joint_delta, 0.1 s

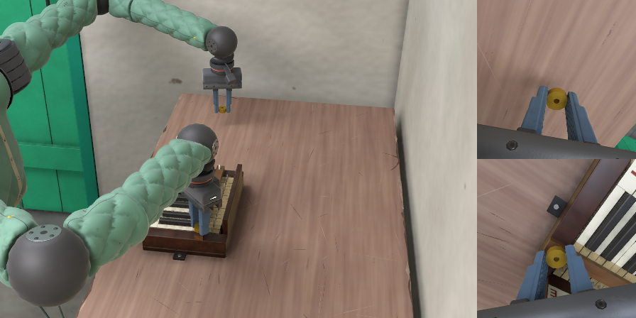R joints 101 38 -101 119 -85 82 -144, 646 -65 76, 1 0 -100, -69 72 0, 24. L joints 110 84 -111 118 -90 87 -44, 604 530 55, 0 0 -100, -98 -21 0, 24. Torso joints 544. Base. Camera 892 -1284 1024, -11 84 -53, 99 13 1

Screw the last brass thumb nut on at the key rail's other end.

R500500500500500500500492 L507472513515519512614490 B500500500
